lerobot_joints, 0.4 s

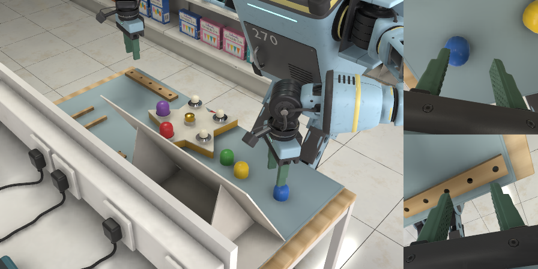R joints 147 83 -119 128 -86 88 57, 370 -385 119, 1 1 -100, -23 -97 -1, 47. L joints 118 57 -98 116 89 -84 -153, 452 269 73, 0 0 -100, -53 -85 0, 50. Torso joints 416. Base. Camera 1117 694 809, -55 -56 -62, -71 71 -1
{"right_j1.pos": 146.5, "right_j2.pos": 82.7, "right_j3.pos": -119.2, "right_j4.pos": 127.8, "right_j5.pos": -86.1, "right_j6.pos": 88.3, "right_j7.pos": 57.4, "right_grip.pos": 43, "left_j1.pos": 118.1, "left_j2.pos": 57.0, "left_j3.pos": -97.9, "left_j4.pos": 115.8, "left_j5.pos": 88.5, "left_j6.pos": -83.9, "left_j7.pos": -153.2, "left_grip.pos": 45, "t1.pos": 416.2, "forward.pos": 0.0, "left.pos": 0.0, "turn_left.pos": 0.0}

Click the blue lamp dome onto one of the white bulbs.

{"right_j1.pos": 146.5, "right_j2.pos": 82.7, "right_j3.pos": -119.2, "right_j4.pos": 127.9, "right_j5.pos": -86.1, "right_j6.pos": 88.4, "right_j7.pos": 57.4, "right_grip.pos": 43, "left_j1.pos": 117.6, "left_j2.pos": 59.8, "left_j3.pos": -97.8, "left_j4.pos": 115.9, "left_j5.pos": 87.6, "left_j6.pos": -83.7, "left_j7.pos": -156.6, "left_grip.pos": 45, "t1.pos": 416.2, "forward.pos": 0.0, "left.pos": 0.0, "turn_left.pos": 0.0}
